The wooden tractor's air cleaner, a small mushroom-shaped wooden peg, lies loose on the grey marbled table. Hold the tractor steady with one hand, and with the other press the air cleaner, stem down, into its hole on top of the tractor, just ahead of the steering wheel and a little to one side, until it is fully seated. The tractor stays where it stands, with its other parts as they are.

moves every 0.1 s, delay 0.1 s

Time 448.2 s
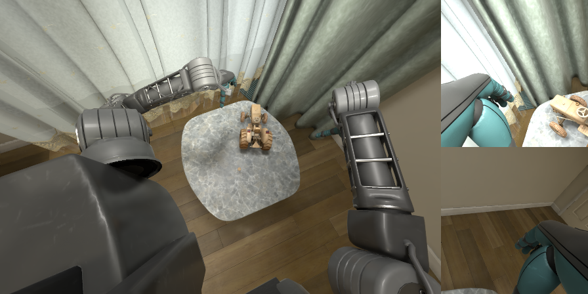C568 R598619298498600508586506449096t515488623i521606624m504606625r487607622e558568217 L507624355512599503455508411096t515512623i521394624m504394625r487393622e406615327

hold
B500503505
B500510517
B500521533
B501531548
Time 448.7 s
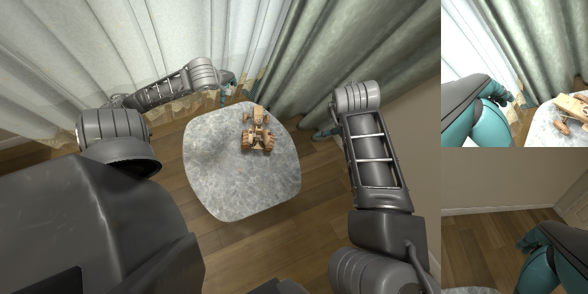C568 R599619297498600508586506449096t515488623i521606624m504606625r487607622e558568216 L507625354512599503455508411096t515512623i521394624m504394625r487393622e407615327

B503539560
B505544567
B506545570
B508544569
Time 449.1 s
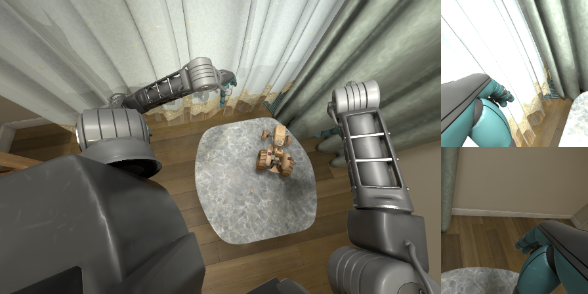C568 R598619298498600508586506449096t515488623i521606624m504606625r487607622e558568212 L507624355512599503455509411096t515512623i521394624m504394625r487393622e409616326

B510539564
B511532554
B509524541
B505515525
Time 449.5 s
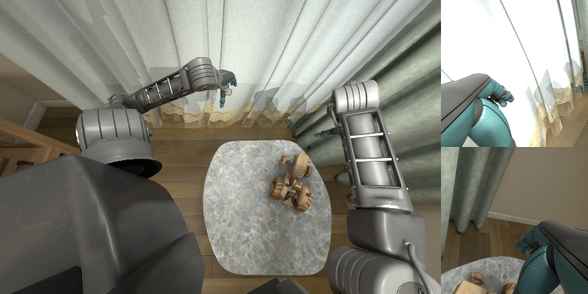C568 R598619298498600508586506449096t515488623i521606624m504606625r487607622e558568214 L507624355512599504455509411096t515512623i521394624m504394625r487393622e407616325

hold
hold
hold
hold
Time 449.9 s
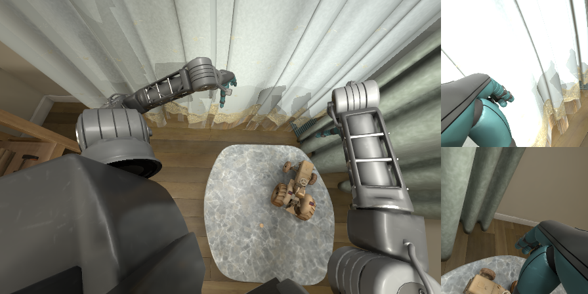C568 R598619298498600508586506449096t515488623i521606624m504606625r487607622e558568218 L507625355512599503455508411096t515512623i521394624m504394625r487393622e406616327

hold
hold
hold
hold
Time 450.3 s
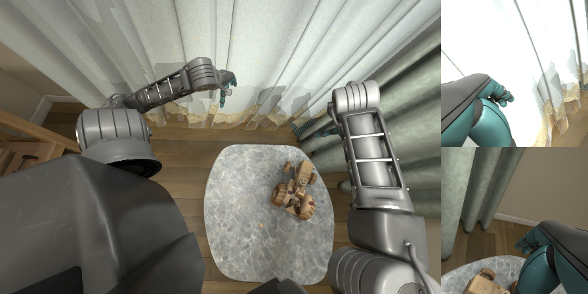C568 R598619298498600508586506449096t515488623i521606624m504606625r487607622e558568217 L507624355512599503455508411096t515512623i521394624m504394625r487393622e406615327

hold
hold
hold
Rr500497501
Ri501500500m501500500r500476499
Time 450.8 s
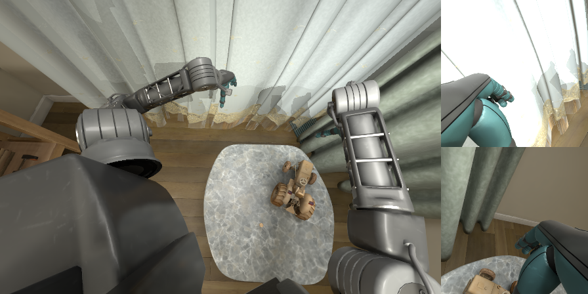C568 R598619298498600508586506449096t515488623i521606624m504606625r487607622e558568217 L507624355512599503455508411096t515512623i521394624m504394625r487393622e406615327

Ri502500500m502500500r501442481
Ri502500500r502441455
Rr503464450
hold
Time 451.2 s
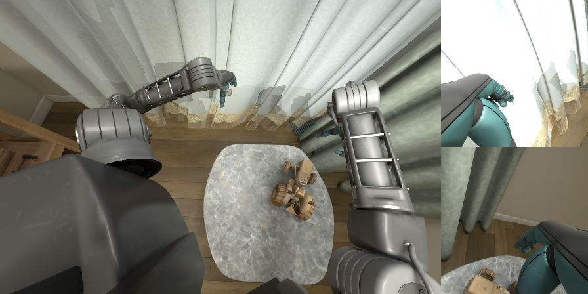C568 R598619298498600508586506449096t515488623i523605624m506606625r488549601e558568217 L507624355512599503455508411096t515512623i521394624m504394625r487393622e406615327

Rr501500487
Rr500501495
R499501499500499500500t500508501i500489501m500492500 L501501500t500492501i500507501m500508500r500508500
R497504495500496500500t500512501i500485501m500488500 L507503501500502500500t500489501i500512501m500512500r500512500
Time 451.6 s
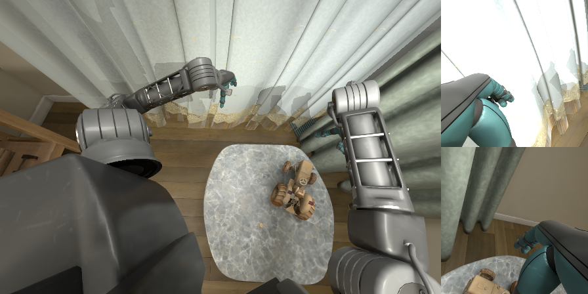C568 R598619298498600508586506449096t515488623i523606624m506606625r490540568e558568217 L507624355512599503455508411096t515512623i521394624m504394625r487393622e406615327

R494507490500492500500t500514501i501487500m500488500r500500499 L515507501501505499500t500486501i500514501m500512500r500512500
R491510484500488499500t500512500i501489500m500488500 L522511497501508498500t500498500i500501500m500501500r500506500
R488513481500485499500t500513500i500488500m500488500 L526514491501511498500t500492500i500503500m500502500r500505500
R486515478499483500500t500513500i500488500m500488500 L527516486502513498500t500499500i500500499m500501500
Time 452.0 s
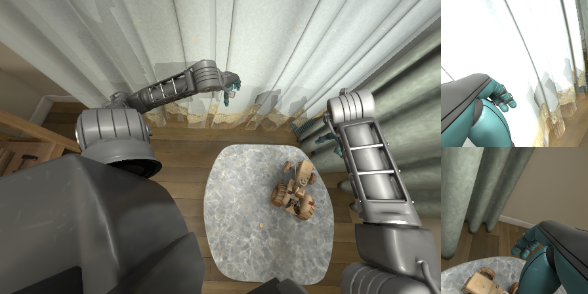C568 R596621294498600508591505459072t515503624i524588625m506592625r490540566e564569209 L512627355513599503450510414078t515499625i521407626m504406625r488406622e408615329

R485515477499482500500t500512500i500489500m500488500 L527516483502513497500t500492500i500504500m500504500
R485516476500482500500t500509500i500495500m501490500 L527517480501513497500t499500500i500499500m500501500
R485517476500482500500t500502500i500497500m501495500 L526516478501513497500t500492500i500505501m500502500
R486516476500482499500t500502500m500497500 L525516476502514497500t500502500i500502500m500503500
